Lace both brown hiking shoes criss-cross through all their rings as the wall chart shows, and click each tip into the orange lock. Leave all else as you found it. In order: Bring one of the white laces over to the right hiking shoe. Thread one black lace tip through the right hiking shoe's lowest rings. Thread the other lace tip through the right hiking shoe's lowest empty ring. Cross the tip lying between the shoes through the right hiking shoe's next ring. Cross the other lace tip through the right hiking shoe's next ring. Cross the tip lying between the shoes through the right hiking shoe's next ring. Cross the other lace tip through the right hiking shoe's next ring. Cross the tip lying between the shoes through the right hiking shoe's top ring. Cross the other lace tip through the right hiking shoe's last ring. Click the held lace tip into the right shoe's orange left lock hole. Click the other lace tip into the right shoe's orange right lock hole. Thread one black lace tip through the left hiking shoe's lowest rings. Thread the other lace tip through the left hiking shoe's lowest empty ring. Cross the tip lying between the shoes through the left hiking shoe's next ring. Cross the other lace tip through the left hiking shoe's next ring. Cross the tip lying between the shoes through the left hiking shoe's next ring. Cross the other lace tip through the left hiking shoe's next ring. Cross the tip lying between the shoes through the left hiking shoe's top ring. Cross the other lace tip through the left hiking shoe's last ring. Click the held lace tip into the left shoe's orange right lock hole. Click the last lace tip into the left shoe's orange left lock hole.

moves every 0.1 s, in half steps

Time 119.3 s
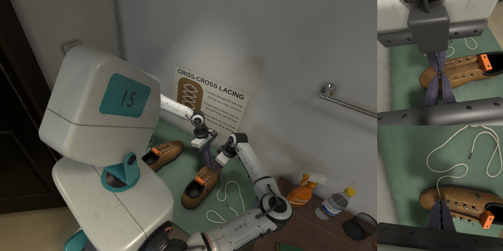C543 R554709396484598514436500424004e576638313 L549708400533588467436496423010e454629433

hold
hold
L500500500500500500490
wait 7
R500500500500500500510
R500500500500500500505
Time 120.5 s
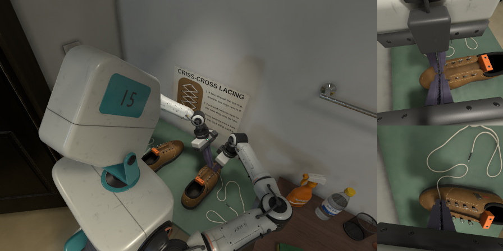C543 R555709396484598514436500424004e576638313 L549708400533588468436496423003e455629433

L495500503
L490498508
L482496517
L472496525
R500494498 L465494529
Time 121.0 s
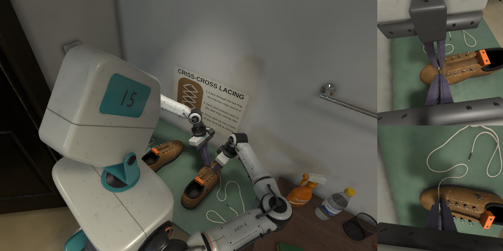C543 R555709396484598514436500423007e576638313 L545707404534588468436496423003e450629435

R502486498 L465488527498502498500
R500474500498500500511e496476501 L472474516497504497500
R494462501498502498500e494470507 L481456502497506497500
R483450504497504497500 L490444492495508495500
R471448510497506497500 L492442488495508495500
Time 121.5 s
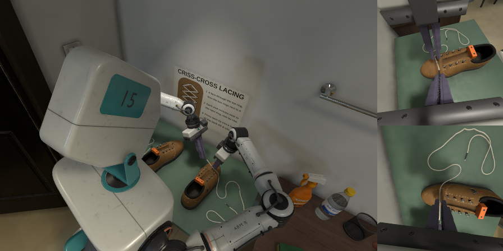C543 R553700396485598513434500425007e575632314 L539698407535586464433496426003e441626438

R464452515495506495500 L494458490497506497500
R462452514495506495500 L497476495
R467464511497506495500 L498492498498502500500
R475486511498504498500
R483504511 L502500500
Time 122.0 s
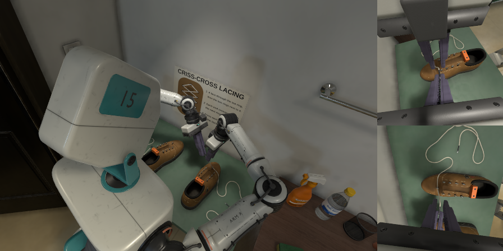C543 R544690400490599510431500428018e570625320 L538692406535585461430496428003e439625438

R490514508
R495512505500500500500
R500506502
hold
R500500498500500500482
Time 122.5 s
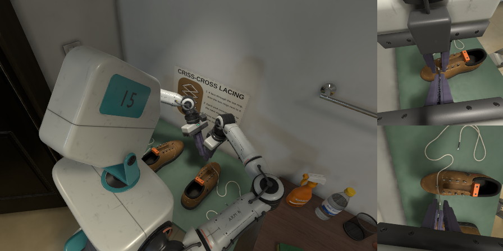C543 R543692401490599510430500428018e570626322 L538692406535585461431496428003e440625438

R500500500
hold
hold
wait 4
L500500500500500500510
hold
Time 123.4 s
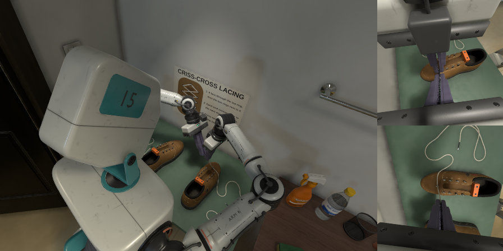C543 R543692401490599510430500428004e570626322 L538692406535585461431496428003e440625438

hold
hold
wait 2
R503500497 L498500502
R508502492 L495500505
R516508481497500497500 L490500506
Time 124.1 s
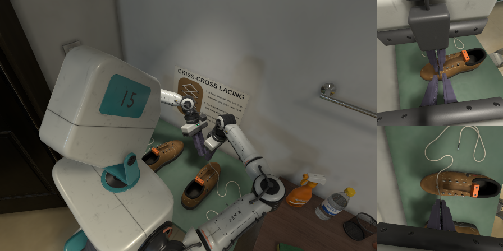C543 R543692400490599510430500428004e570626321 L537692406535585461431496428013e439625438

R525516469490500492500 L486502509498498500500
R529526463483500482500 L486508509492498500500
R526532465475500474500 L487516503487500501500
R519532471470500469500 L490522498483500502500
R510524484471500471500 L491524496481498504500
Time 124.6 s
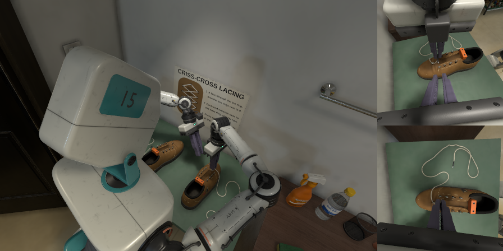C543 R550699391508599492430500428004e567625326 L534695407535581454431489428013e436630440

R506516493480500477500 L493524494481498504500
R502508498490500488500 L495522495483500504500
L495518495485500503500
R500500500498500500500 L495512495489500502500
L497506497494500501500
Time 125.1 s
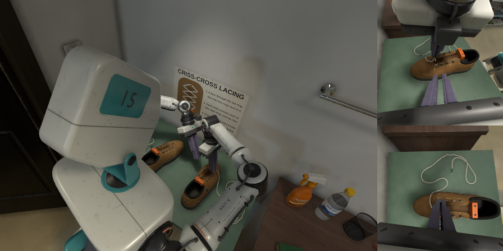C543 R551701390519597482430500428004e561625332 L532700406533575442432476430013e436637440

hold
hold
hold
R498506500
R496514501498500498500
R495518503500500500500 L502504498
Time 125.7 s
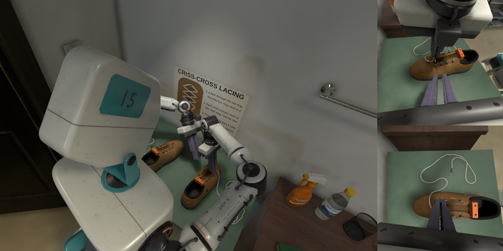C543 R550703390519596481430500428004e561626333 L532701406533574441432475431013e436638440

R493518505503502503500 L507506497
R492514507508502508500 L512512492
R492510508513500513500 L517518489
R490506510515500516500 L517522489
R490506510517500516500 L517522487
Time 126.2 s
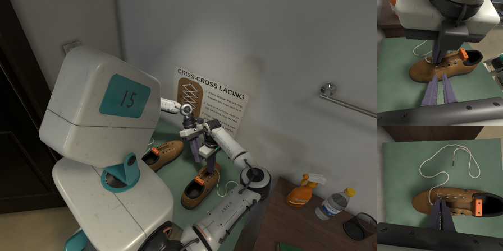C543 R548706392511599489430500429004e565629329 L535704403533574441432475431013e440639440

R490506510517500516500 L517518487
R492504508513500515500 L517516487
R495502505508500510500 L517512487
R498502502503500505500 L515508487
L511504488
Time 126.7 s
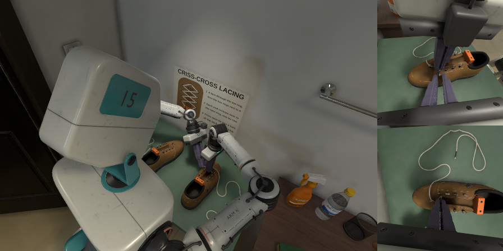C543 R546707394500600500430500429004e569631324 L540708400533574441432475431013e445641438

L508504493
L505502497
hold
hold
L500500500500500500486
hold
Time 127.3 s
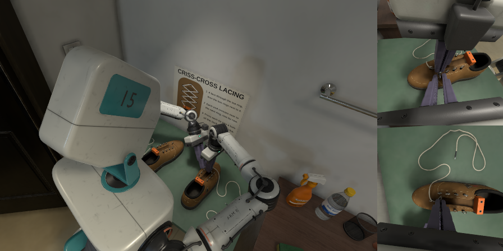C543 R546708394500600499430500429004e569631324 L541709399533574441432475431013e446642438

hold
hold
L500500500
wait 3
R500500500502500500510
R500500500502500500505
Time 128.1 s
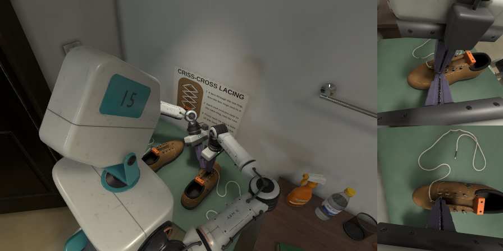C543 R546708394500600500430500429004e570631324 L541709399533574441432475431003e446642438

L500500502
L495500505
R500500500500500500508 L485500513
L472500525
R505498495 L461500539
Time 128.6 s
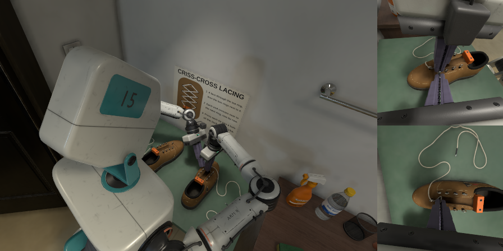C543 R545707395499600502430500429004e569631324 L539708400534573441432475431003e443642439

R513496488 L450496549
R525484479497500497500 L452474553
R518468482502496502500 L469440530502502500500
R531462470506494510500 L480412518501502496500
R546460457511492517500e541494417 L491386504500500492500
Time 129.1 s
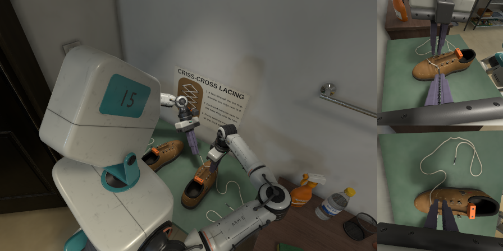C543 R550701390496600503432500427012e574629316 L529696410534574442432477431003e432636441

R559460447514490519500e543500399 L499366494498498489500
R559462445517488518500e536510399 L503356484499498485500
R547470455515490516500e524512417 L504352482498498483500
R531482470510494512500e512506445 L504350482496498483500
R516490485e505504479 L505350485496498483500
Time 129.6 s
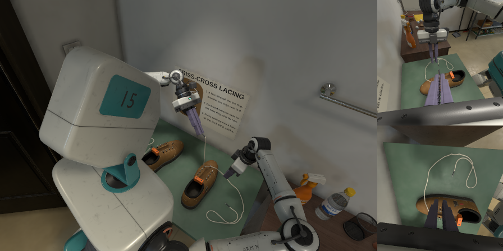C543 R564692378480597516439500421012e582630292 L530653406547567442431486429003e425623440

R507496495500498502500e501502494 L505352485498498483500
L506352483498498483500
L506352483498496483500
L506352483498496483500
L506354483498498483500e514446472
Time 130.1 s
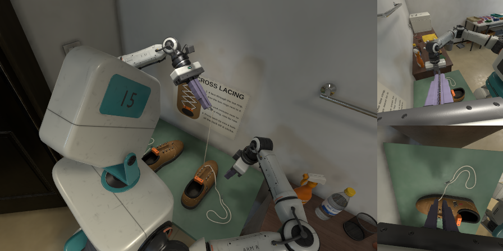C543 R564692377479597516439500421012e582631292 L532612402558558442432496427003e426610435

L505368485499498485500
L505390489498498489500
L504420491
L503454495
L500478498500500498500
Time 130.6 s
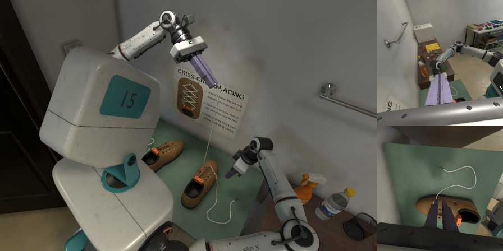C543 R564692377479597516439500421012e582631292 L532589399562554442432499427003e432599428

L500494500
hold
hold
hold
hold
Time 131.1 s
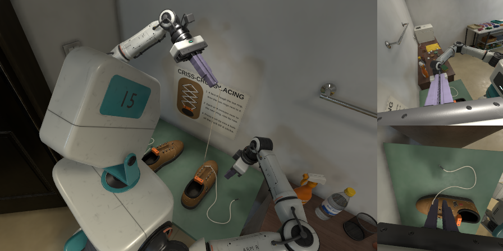C543 R564692377479597516439500421012e582631292 L532589399562553443432500427003e432598428

hold
hold
hold
hold
hold
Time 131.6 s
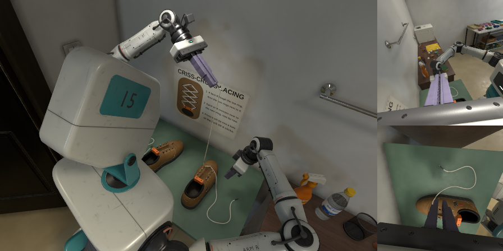C543 R564692377479597516439500421012e582631292 L532589399562553443432500427003e432599428

hold
hold
hold
hold
hold
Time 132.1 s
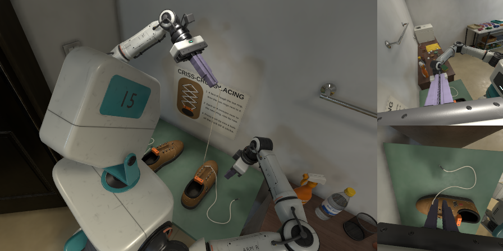C543 R564692377479597516439500421012e582631292 L532589399562553443432500427003e432599428

hold
hold
hold
hold
hold
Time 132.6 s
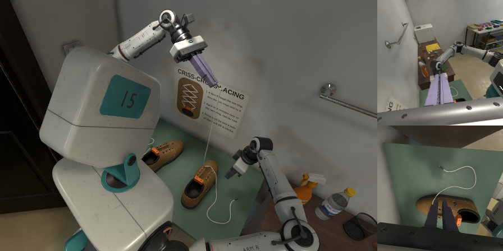C543 R564692377479597516439500421012e582631292 L532589399562553443432500427003e432599428

hold
hold
hold
R504506499496514499514 L483504504500500500508
R511514498492532500500 L459512509
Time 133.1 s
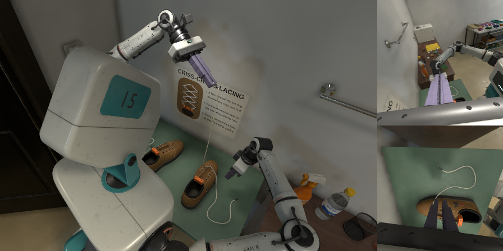C543 R565693377480597515433498426013e582631292 L530589399562553443432500426003e430599428

R519526498485556503500 L422520518
R528536496481578504500 L398534525
R532542493479590502500 L404554526510506502500
R535544489479596502500e498494508 L430574521521512505500
R538544486480598500500 L476602517538520506500
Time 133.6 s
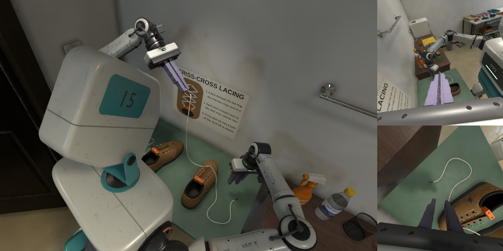C543 R573704375488599509401488497026e582631294 L508604406559560446429508430004e410608434

R538542486482598498500 L513626517549528509500
R538544484484600497500 L533638516555534510500
R537544481487600495500 L538640514555538512500e555498502
R533542481489596494500 L535638508552540514500e562496499
R529542482489590494500 L533634499548540515500e564502500
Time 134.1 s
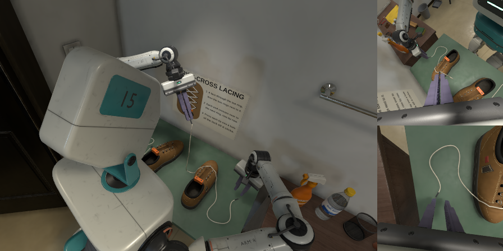C543 R583715370497600502439496579026e582632295 L517642409535588466408525469004e422610435

R523542487493568494500 L523626470542540513500e558502496
R515540489497544495500 L508616442534538512500
R506530493498522498500 L494604417528534510500
R500518498 L481600408524534511500
R500508500 L466598431522534511500
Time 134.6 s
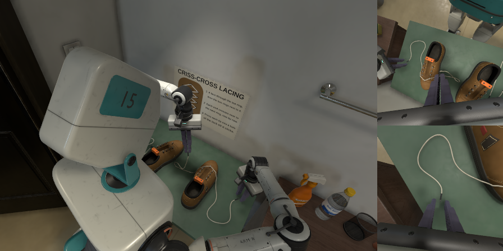C543 R586724368500600500464500593026e582635296 L516673390515598486402517511004e437610433

L453598469518534512500
L457594517514532511500
L475590556512530509500
L503584570509528506500e506536511
L529578572507526506500
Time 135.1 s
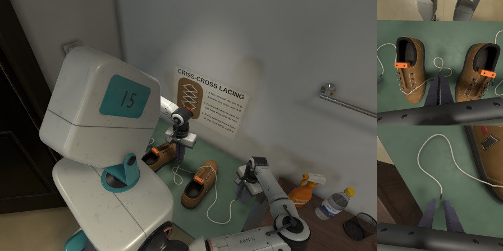C543 R586724368500600500464500593026e582635296 L511698400504600495409506540004e441619436

L544572569507526504500
L549572568508526502500
L549572566506522501500
L549570564504518501500
L546562559504514501500
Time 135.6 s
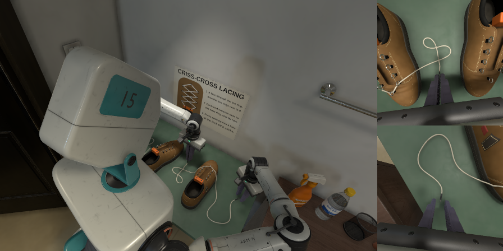C543 R586724368500600500464500593026e582635296 L523718418499600499419500559004e452631435

L541552554
L537538547502502498500
L532528540
L529518535500500498508
L528510533
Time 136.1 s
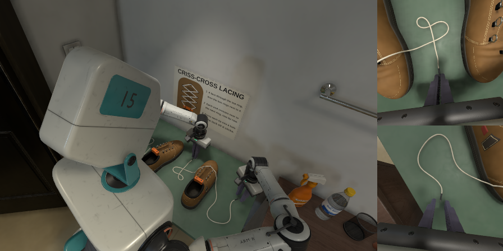C543 R586724368500600500464500593026e582635296 L532727429499600499421500561004e460639431

L522504523
L513500515502500498522
hold
L502500502
hold
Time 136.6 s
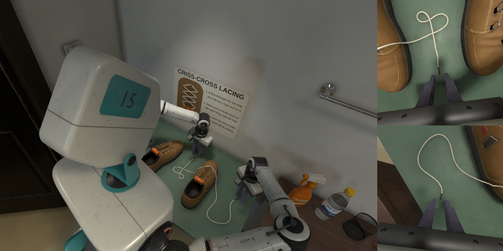C543 R586724368500600500464500593026e582635296 L535727432500600500421500561026e462641430

hold
hold
hold
hold
hold
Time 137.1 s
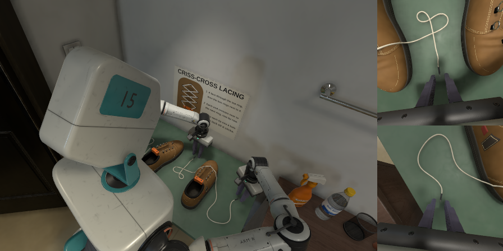C543 R586724368500600500464500593026e582635296 L535727432500600500421500561026e462641430

hold
hold
hold
R500508500500502500500
R500516500500506500500
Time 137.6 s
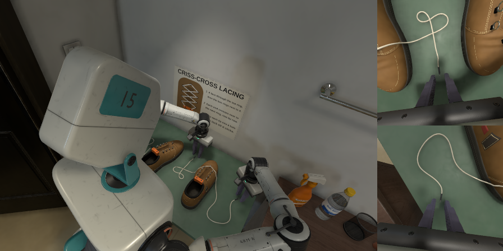C543 R586725368500600500465500594026e582635296 L535727432500600500421500561026e462641430

R498520500500506500500
R498518500500504500500
hold
R500502500
hold
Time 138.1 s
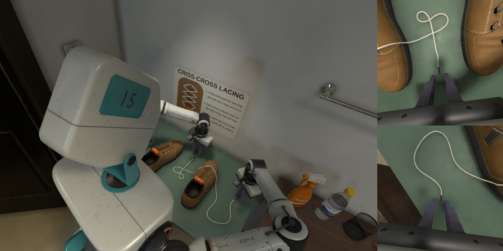C543 R585728368500600500467500594026e582637297 L535727432500600500421500561026e462641430

R500502500500500500474
hold
hold
hold
hold
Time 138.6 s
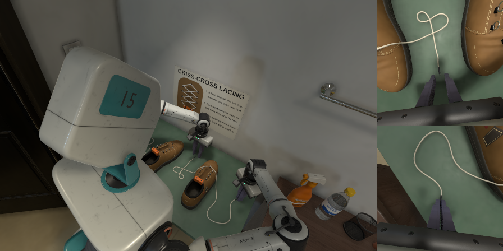C543 R585728368500600500467500595004e582637297 L535727432500600500421500561026e462641430

hold
hold
hold
R500482502502498502500 L500480500
R497458505505494505500 L502456498
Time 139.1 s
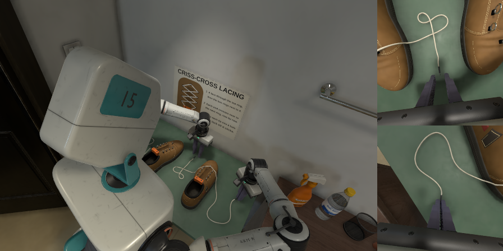C543 R585725369499600501466499594003e582636296 L535724432500600500421500561026e462640430

R492422517515484516500 L506420491
R483396531525474526500 L513390480498500500500
R475382548534466530500e502482472 L519372471495500495500
R468384561540462531500 L522370464488500487500
R459398577544462532500 L525376460480502477500
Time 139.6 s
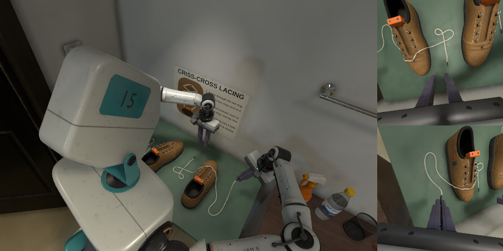C543 R580699379475594522448467579003e583632290 L539696426505600496421507561026e460626429

R453416586545464528500 L531386453472504469500
R458440579540472523500 L545416436469504465500e466492515
R467462565532482515500 L558450414468502460500e476510515
R482484537519490508500 L567480400467502462500
R493496513 L569498398471502465496
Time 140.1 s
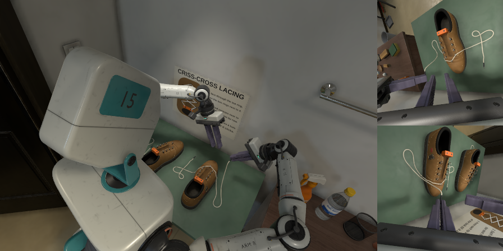C543 R570684397451577541441436549003e582637297 L554676404539586467434552554026e453626433

L562510415477502473500
R500500500 L551520437486502481500
L539530463492500490500
L527532481497500495500
L517524489
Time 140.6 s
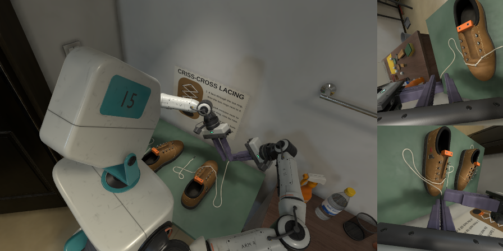C543 R570684397451577541441436549003e582637297 L565682391549577458441564549026e458635432

L511516494
hold
L500502498500500500478
hold
L500500500500500500500
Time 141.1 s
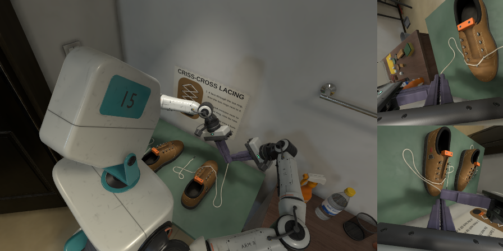C543 R570684397451577541441436550003e582637297 L566684391549577459441564549003e459636432

hold
hold
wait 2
R500500500500500500511
hold
hold
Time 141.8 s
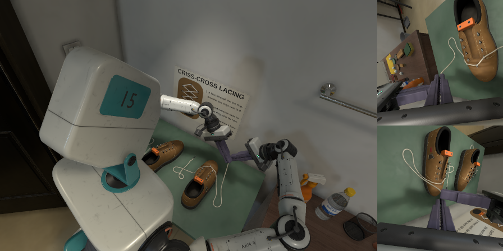C543 R570684397451577541441436550009e582637297 L566684391549577459441564549003e459636432

hold
hold
R500498498
R503494497
R508490492498504502500 L500500500502500500500
R512488482493510503500 L500502500504502501500
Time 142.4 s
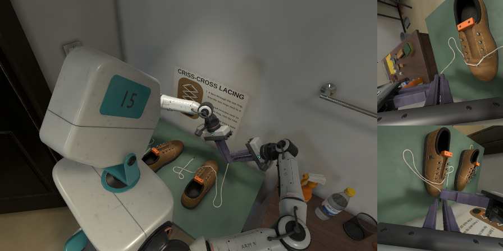C543 R571683396451577541442436550014e582637296 L566684391549577459441564549003e459636432

R516498465481526504500 L494508499513512505500
R515510448467544509500 L487514501529524508500
R512520437458560515500 L483520502542538513500
R508526434453568518500 L479526504551550517500
R494530441451568528500 L476526505550556523500
